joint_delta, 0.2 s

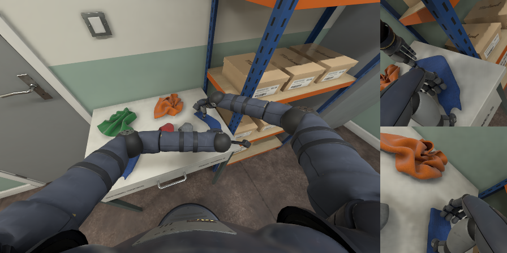R joints 71 29 -91 72 -126 43 -142, 672 -125 828, 0 0 -100, 95 32 0, 46, tips 15 16 124, 21 77 125, 4 77 125, -13 78 122, -27 79 109. L joints 61 -5 -94 87 22 -84 86, 454 -172 828, 3 -1 -100, -98 20 -3, 52, tips 15 -14 124, 21 -80 125, 4 -80 125, -13 -81 121, -28 -82 109. Torso joints 704. Base. Head -5 52. Camera 125 -7 1408, 61 -5 -79, -9 -100 0

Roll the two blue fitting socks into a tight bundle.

R491496498490493489501499i500500501m500500499r500500500l500500500 L475497513489474502486501t500500500i500500500m500500500r500500500l500500500 B500500500 E500500
